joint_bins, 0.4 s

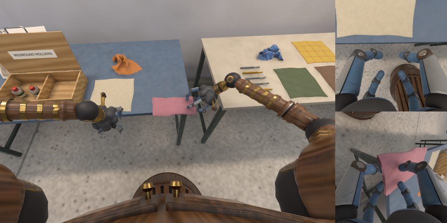R joints 68 60 -104 95 98 -60 -25, 621 -196 8, 1 67 -74, 71 52 47, 64, tips 0 -42 179, 42 0 179, 0 42 179, -42 0 179. L joints 65 90 -128 138 -142 64 43, 502 276 59, 34 0 -94, 66 -71 24, 70, tips 0 45 179, 45 0 179, 0 -45 179, -44 0 179. Torso joints 364. Base. Camera 104 -5 793, 52 -4 -86, -7 -100 0

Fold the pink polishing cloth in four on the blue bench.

129 129 129 129 129 127 128 52 128 138 124 115 128 123 128 114 123 141 128 123 128 128 128 128 128 128 128 91 128 128 128 128 128 128 128 128 128 128 128 128 128 128 128 128
